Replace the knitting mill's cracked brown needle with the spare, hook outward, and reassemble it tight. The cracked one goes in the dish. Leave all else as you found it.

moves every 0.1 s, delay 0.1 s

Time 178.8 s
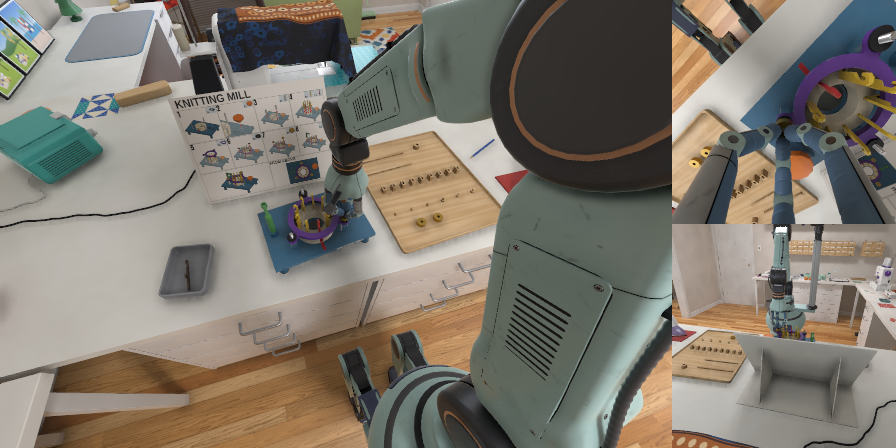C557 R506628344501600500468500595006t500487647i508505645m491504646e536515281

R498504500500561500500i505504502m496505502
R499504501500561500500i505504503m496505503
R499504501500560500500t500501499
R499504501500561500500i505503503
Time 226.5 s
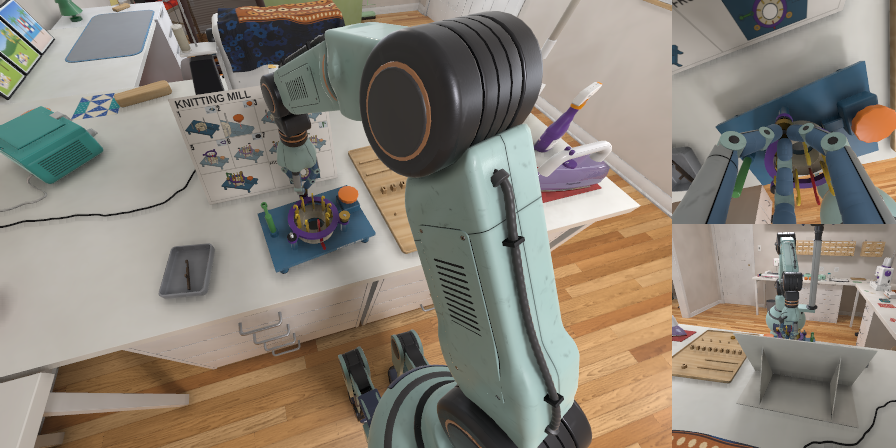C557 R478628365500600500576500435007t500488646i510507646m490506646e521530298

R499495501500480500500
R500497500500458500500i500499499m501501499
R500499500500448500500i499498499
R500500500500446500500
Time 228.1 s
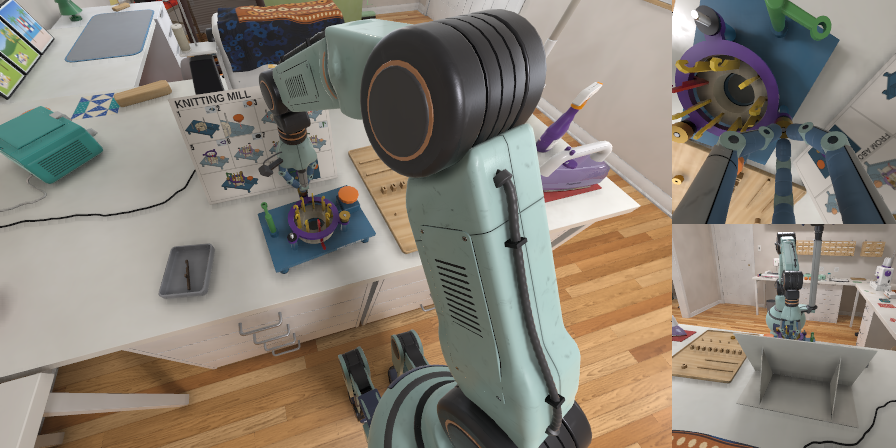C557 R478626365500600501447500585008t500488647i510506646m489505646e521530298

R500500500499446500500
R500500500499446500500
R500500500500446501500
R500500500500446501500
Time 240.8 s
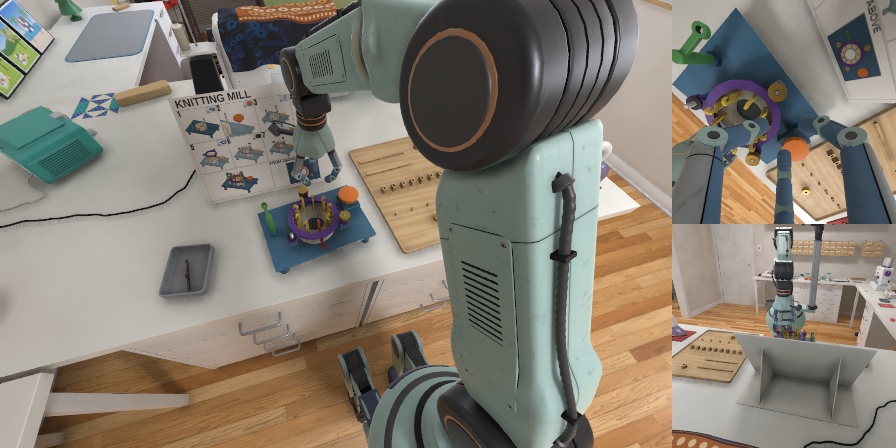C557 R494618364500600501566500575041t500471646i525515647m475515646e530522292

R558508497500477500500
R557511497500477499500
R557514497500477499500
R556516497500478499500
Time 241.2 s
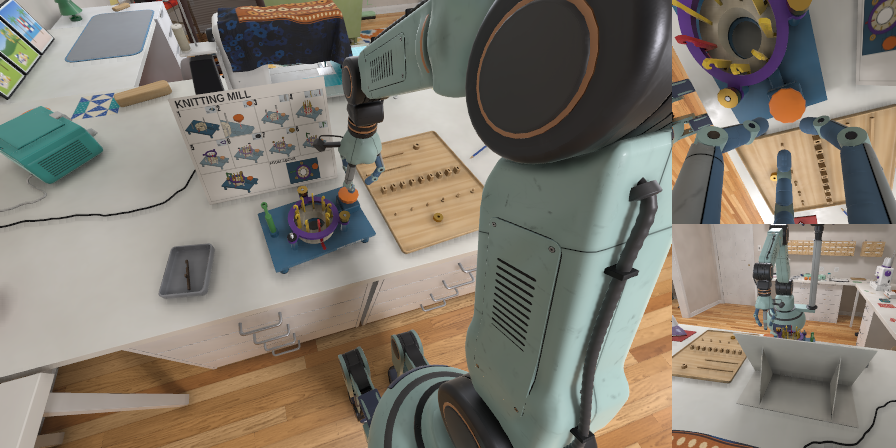C557 R520623363500600501536500593041t500471646i525515647m475515646e538518289

R556516497500478500500
R556517497500478500500
R556517497500478499500
R555517497500478499500
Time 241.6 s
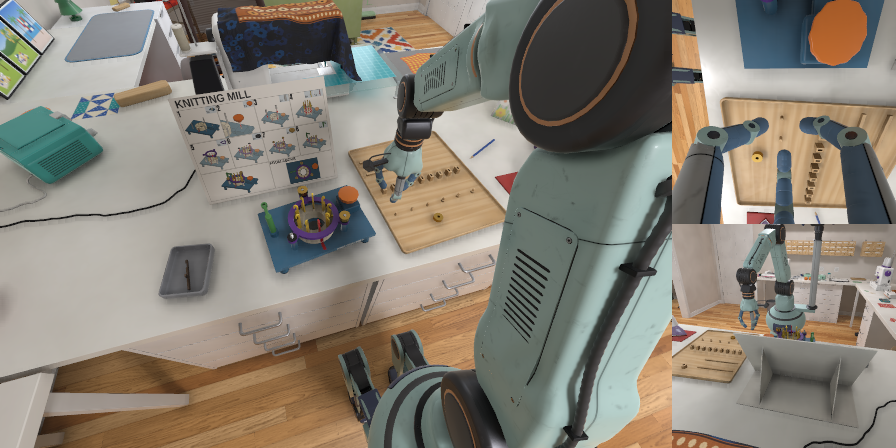C557 R544630361499600500504500600041t500471646i525515647m475515646e545518290

R555516498500478499500
R550515498500479499500
R546514498500481499500
R539513498500484499500
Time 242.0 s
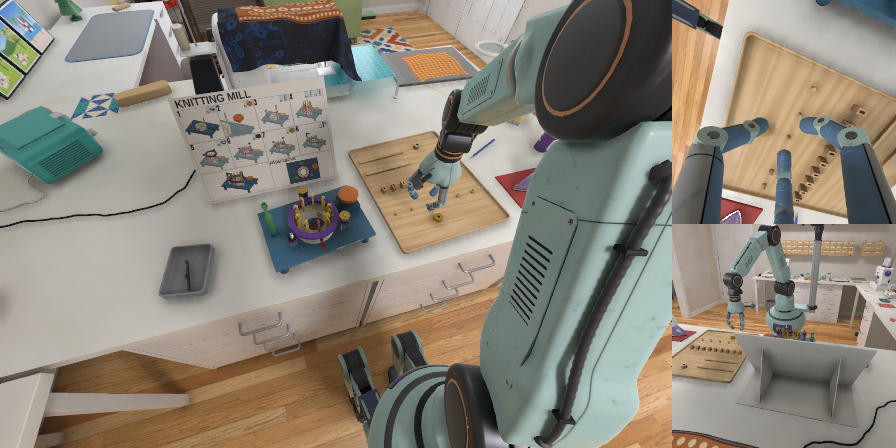C557 R567637360499600500473500596041t500471646i525515647m475515646e552520294

R531512498500487499500
R520512499500492499500
R510512500500496500500
R504509500
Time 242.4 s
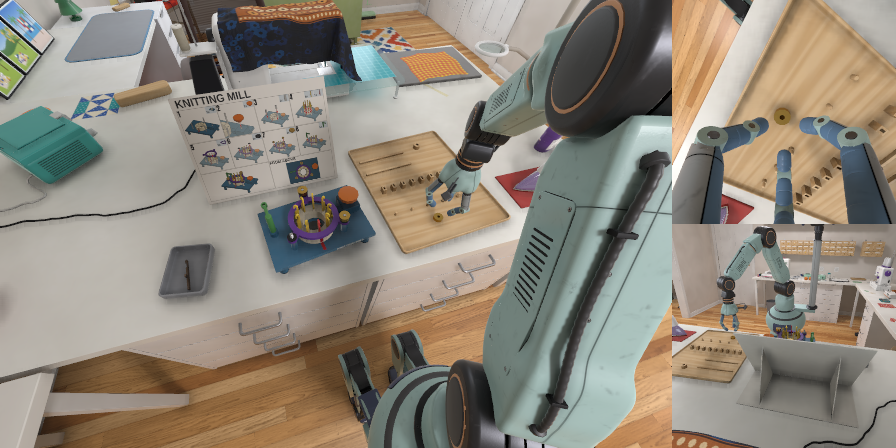C557 R576642360500600500460500592041t500471646i525515647m475515646e556523297

R501505500
hold
hold
R500500500
hold
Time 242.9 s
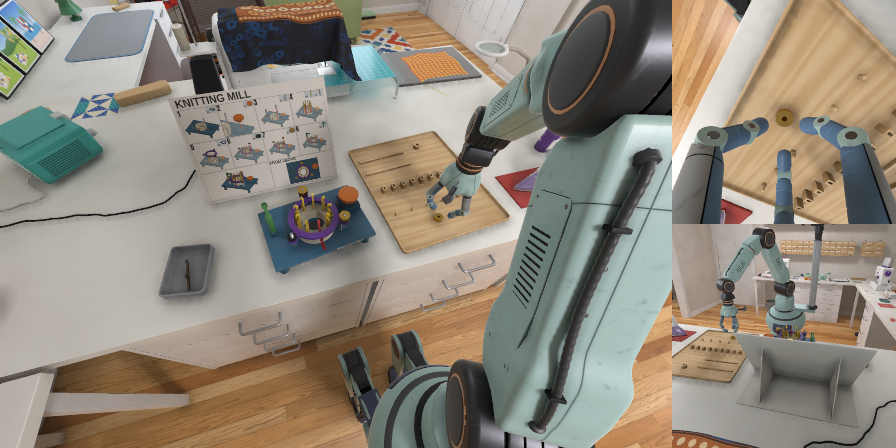C557 R577643360500600500460500592041t500471646i525515647m475515646e556524298

hold
R499507500
R497515500
R498519500
R499518499
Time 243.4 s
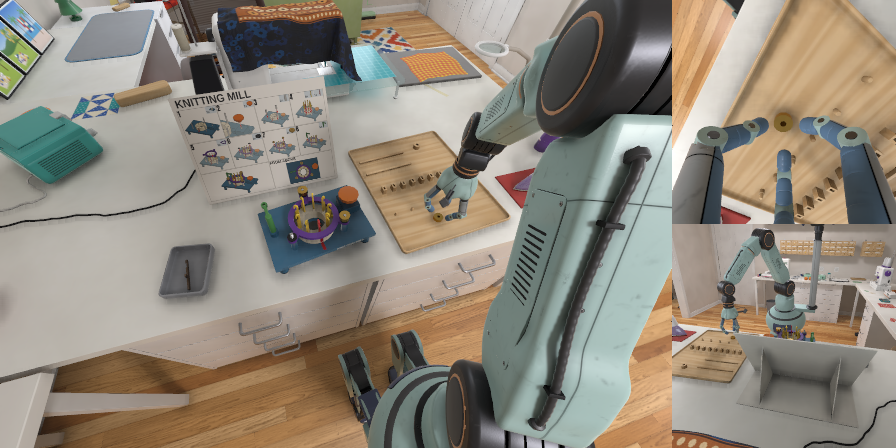C557 R576649360500600500460500592041t500471646i525515647m475515646e557526301

R500516499
R500512500
R500507501
R500502500
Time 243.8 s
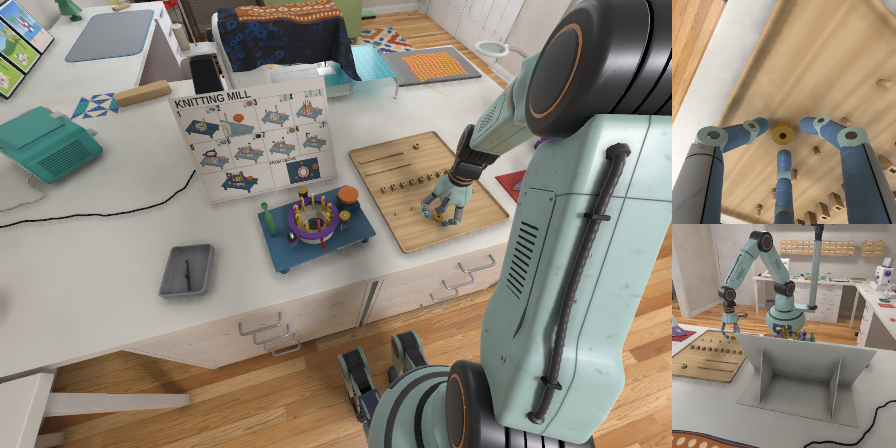C557 R576654360500600500460500592041t500471646i525515647m475515646e557528303

hold
hold
Rt500505500i496497500m504498500
hold
Rt500505500i496497500m504498500
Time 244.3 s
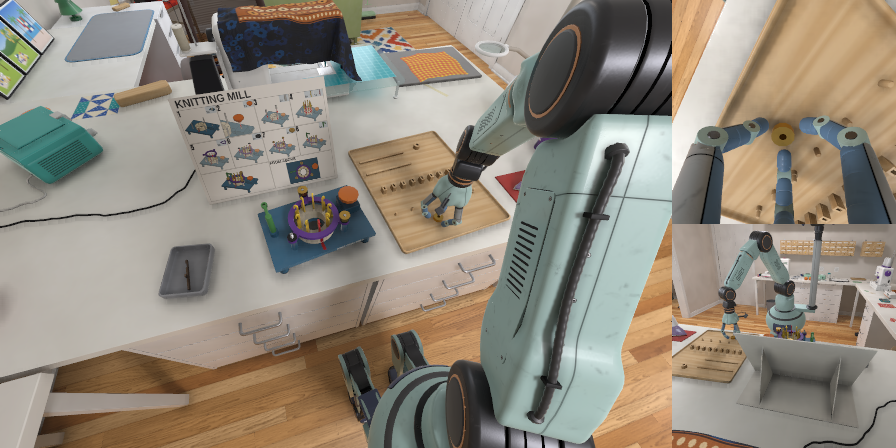C557 R576654359500600500460500592037t500474646i523513647m477514646e557528303

Rt500505500i496498500m504497500
Rt500505500i496498500
Rt500505500i495498500m504497500
Rt500499500i495498500m504498500
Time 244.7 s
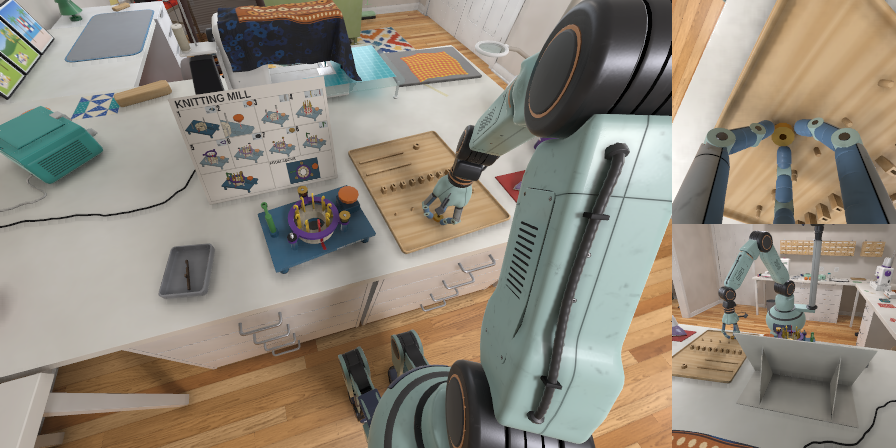C557 R576654359500600500460500592026t500480647i519511647m481511646e557528303

Ri495497500m499500500
Rt500502499i499499499m501499499
Rt500507498i494497497m507496497
Rt500510497i491495495m512494495
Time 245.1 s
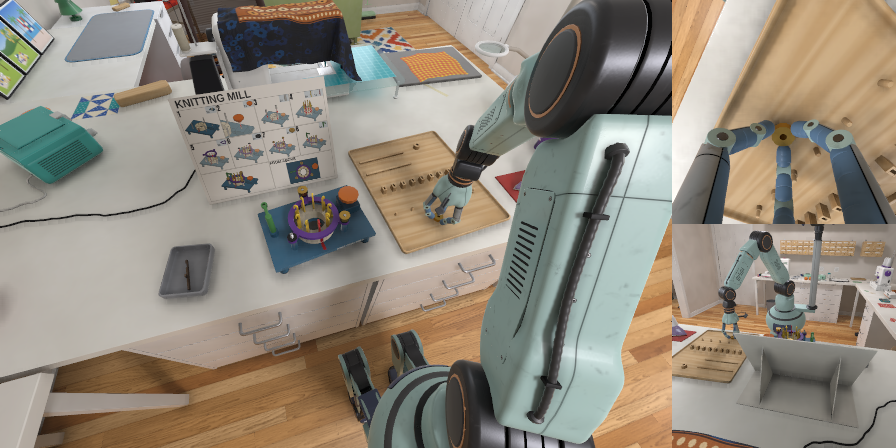C557 R576654360500600500460500592023t500481646i515509646m481511646e557528303

hold
Rt500507497i490495495
hold
hold
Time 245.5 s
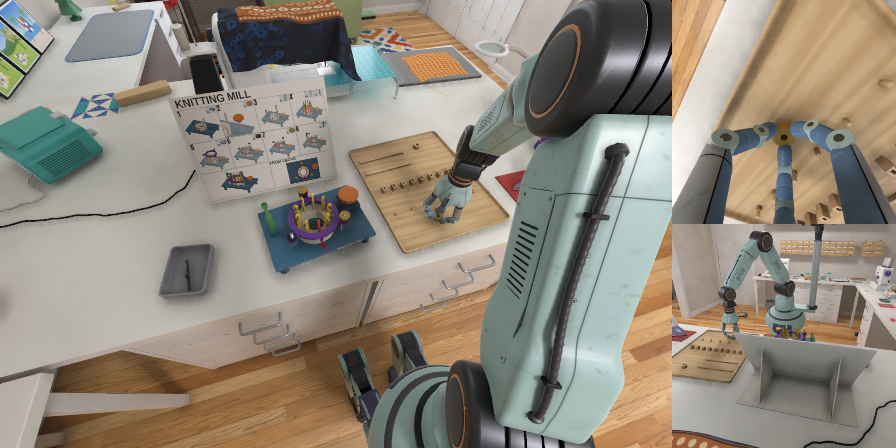C557 R576654360500600500460500592021t500482646i515508646m483511646e557528303

R498488500501499500500m509493495
R494476498501497500500
R479472493500492500500
R462475489499486500500
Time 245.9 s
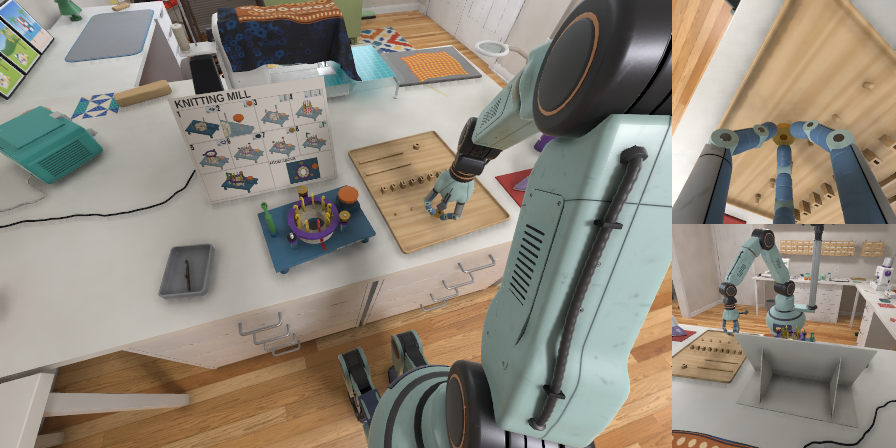C557 R572646358500600501455499589021t500482646i515508646m482510646e554523298

R451477487499482500500t500508497i489496495m511493495
R448478485500480500500t500509496i488495494m512492494
R448478485500480500500t500510495i487494493m514492493
R448478485500480500500
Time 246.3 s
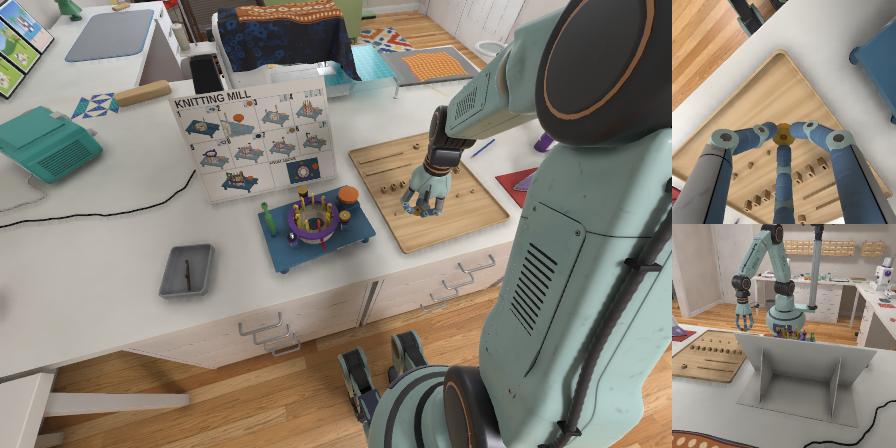C557 R550636352501600501431500573016t500485645i513507645m484509645e546516287

R447479485499480501500i489494494
R447480484499480501500t500503500i496497499m504498499
R448480485500480501500t500496505i505503506m495503506
R447479485500480501500i504502505m496503505
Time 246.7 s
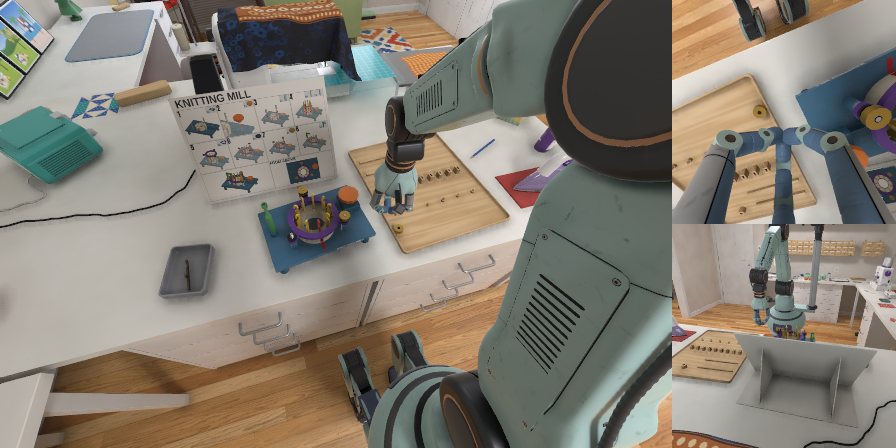C557 R527627345501600501413500549002t500490644i506504643m492504643e542512277

R446479485499480501500t500500502i501501503m499501503
R453483487499482501500t500504501i497499501m503499501
R475491493t500505500i496498500m504498500
R493498499500497501500t500505500i496497500m504498500
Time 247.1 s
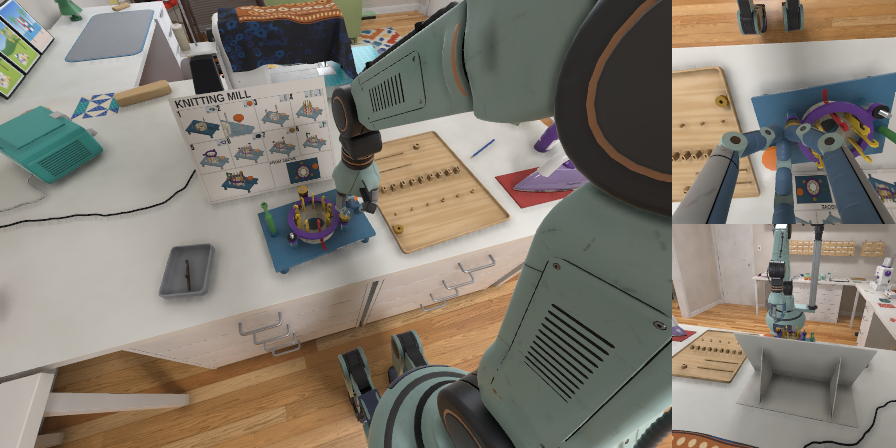C557 R509620340501600500404501527002t500491647i507504647m491505647e540511273

Rt500505500m504497500
Rt500503499i498499499m503498499
R500500500t500505498i494496497m506497497
R506500501500502500500t500503498i495497497m504498497
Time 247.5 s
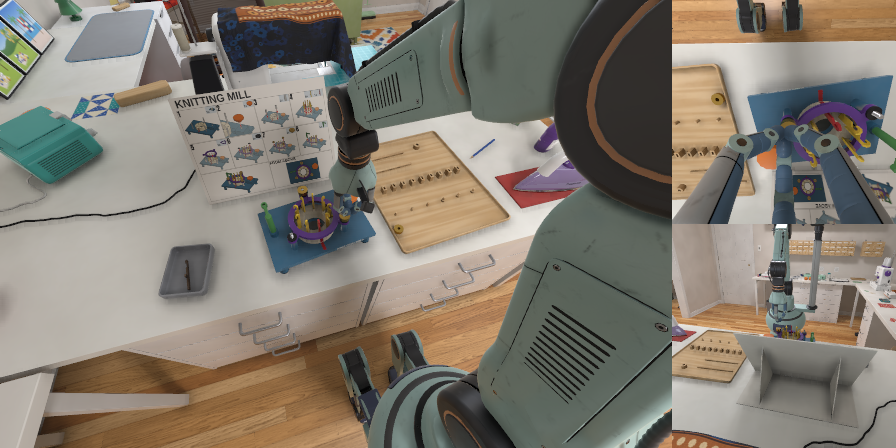C557 R508620340500600500403500526000t500493647i506504647m493504647e540511273

R516500504500506500500t500495499i503501499m497502499
R527504508500509500500t500487499i511506499m489506499
R536512510500512500500t500485500i514508500m487507500
R541520511500515500500t500489500i511506500
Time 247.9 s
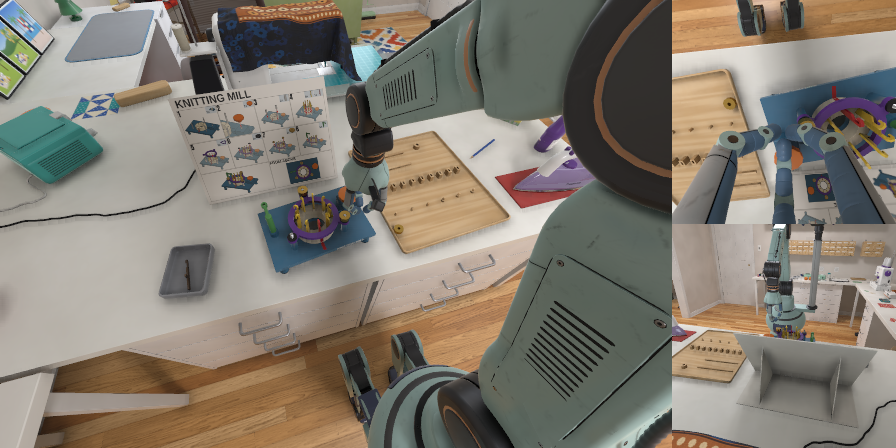C557 R519622343500600500408500538018t500482647i514508646m485509646e541511274

R542525511500515500500
R540528510500514499500
R535527509500513499500
R529525508500511499500
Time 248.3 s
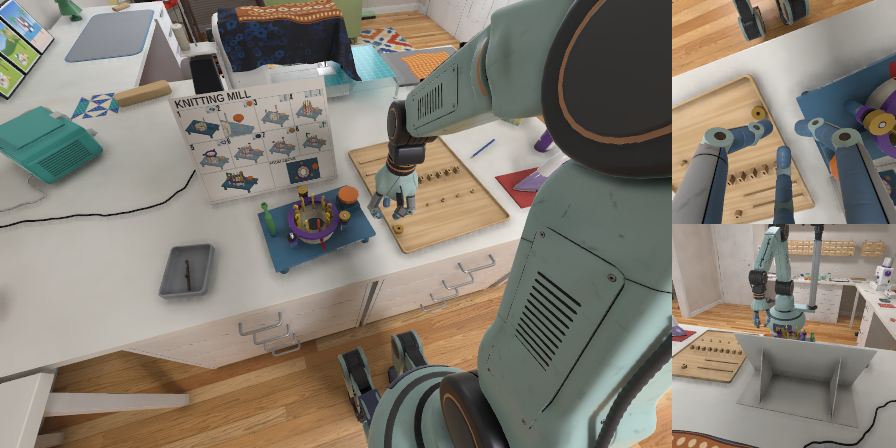C557 R536634348500600500418500557030t500477647i520511646m480512647e543515282

R524522506500508499500
R517518504500506500500
R509515502
R504511501501501499500
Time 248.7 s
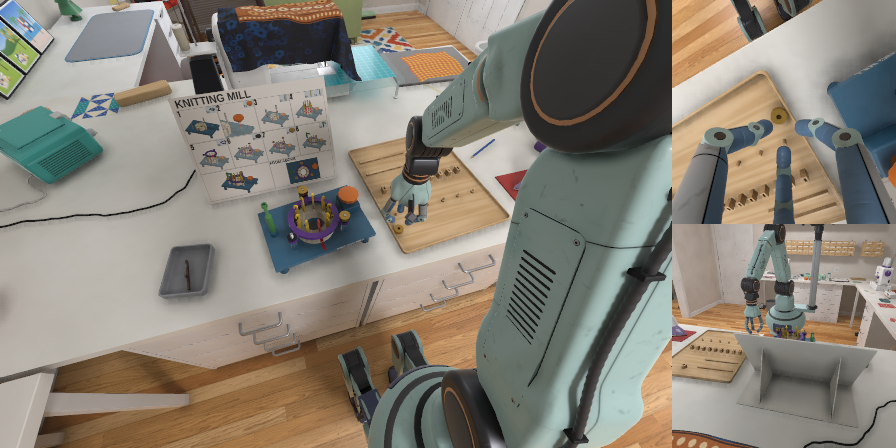C557 R544643350500600500424500565030t500477647i520511646m479512647e545518289

R501506501
R500503500
R500501500500500500500
hold
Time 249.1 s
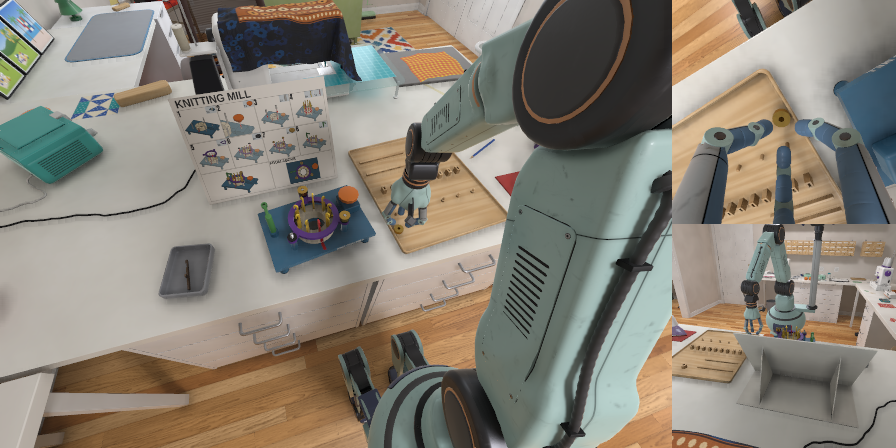C557 R544644350500600500424500565030t500477647i520511646m479512647e545518290

hold
R501506499
R502513498
R502516498
R501515499
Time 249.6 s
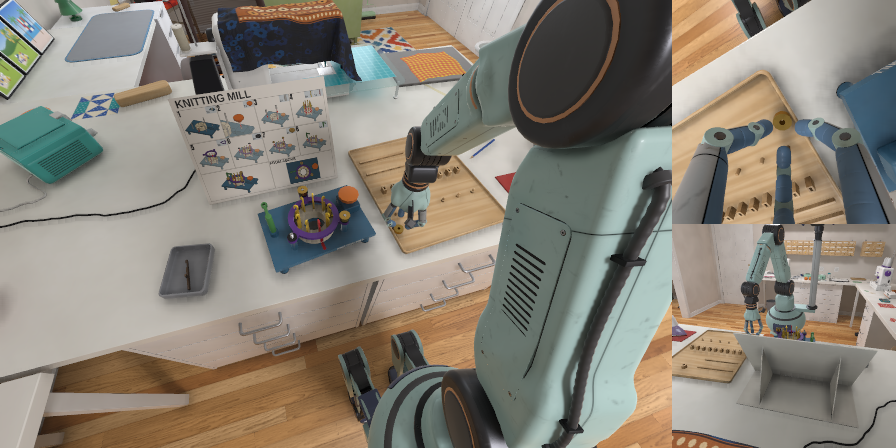C557 R545648349500600500424500565030t500477647i520511646m479512647e545520293

R500512500
R500509500
R503505501
R507502502
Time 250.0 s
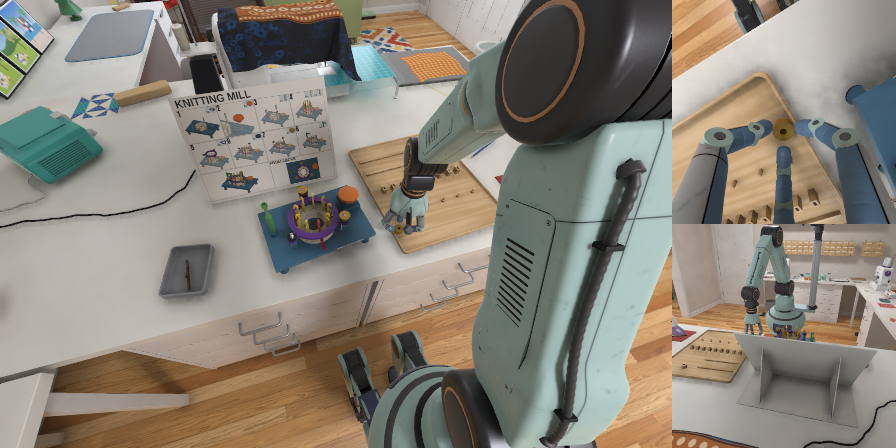C557 R545653349500600500424500565030t500477647i520511646m479512647e545522295

R508500503
R508500503
R508500503
R509500503
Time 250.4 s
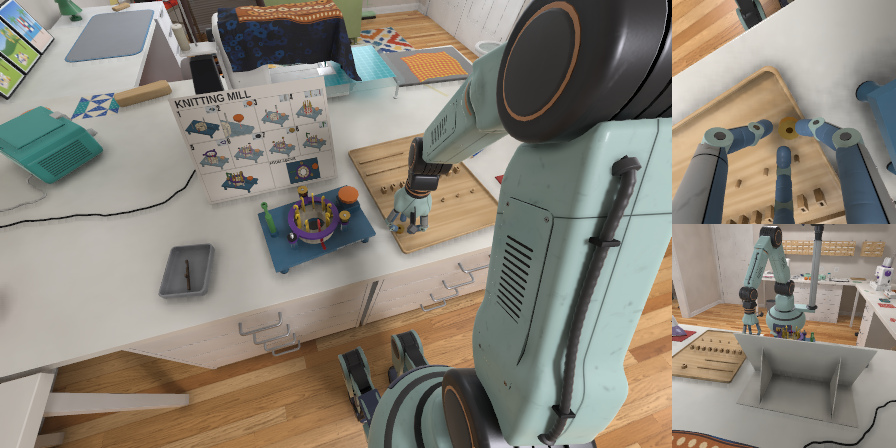C557 R549653351500600500424500565031t500477647i521512646m479512647e546522296

R508500503
R507500503
R504502501
R501503500
